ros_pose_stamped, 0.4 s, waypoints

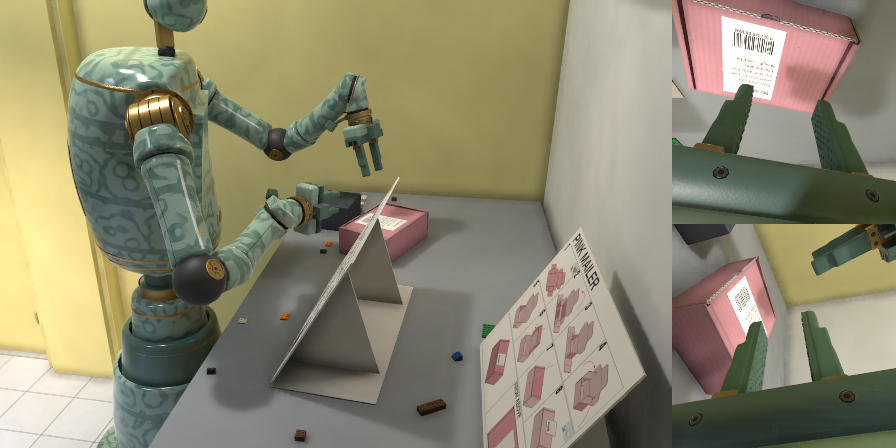R 425 -61 961, 69 70 -15, 11 11 99, 30. L 547 77 993, 21 -20 -96, 69 72 0, 50. Base. Camera 229 -1429 1495, 13 91 -39, 99 -15 -1
right_pose: {position: {x: 0.4250, y: -0.0609, z: 0.9610}, orientation: {x: 0.289, y: 0.702, z: 0.603, w: 0.246}}
right_gripper: {position: 0.0301}
left_pose: {position: {x: 0.5474, y: 0.0769, z: 0.9930}, orientation: {x: 0.367, y: 0.918, z: -0.056, w: 0.138}}
left_gripper: {position: 0.0502}
base: {forward: 0.0000, left: 0.0000, turn_left: 0.000}

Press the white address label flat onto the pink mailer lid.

finished: true
